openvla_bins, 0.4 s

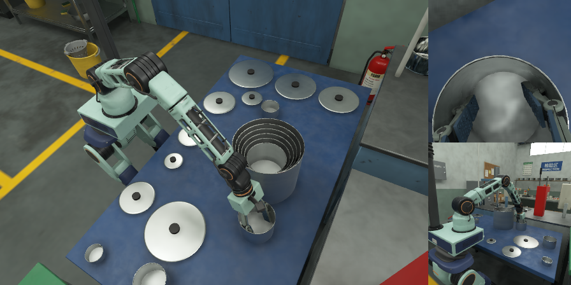R 154 282 969, 36 76 53, -66 61 -43, 71. Base. Camera 971, -9 -63 -77

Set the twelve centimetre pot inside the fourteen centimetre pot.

128 128 128 128 129 128 113 128 128 128
